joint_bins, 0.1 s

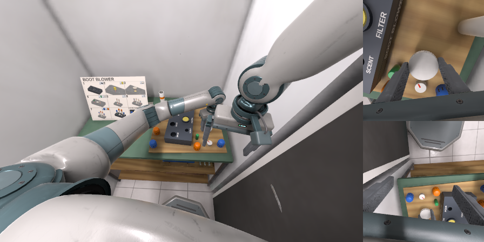R joints 158 -3 -146 140 154 -22 58, 354 -76 327, 0 0 -100, 0 100 0, 128. L joints 58 8 -66 83 -125 102 102, 612 -24 77, 1 0 -100, 60 -80 0, 63. Torso joints 789. Camera 129 19 708, 61 16 -78, 26 -97 0

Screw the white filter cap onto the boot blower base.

128 128 128 128 128 128 128 255 133 138 126 133 136 127 147 113 128
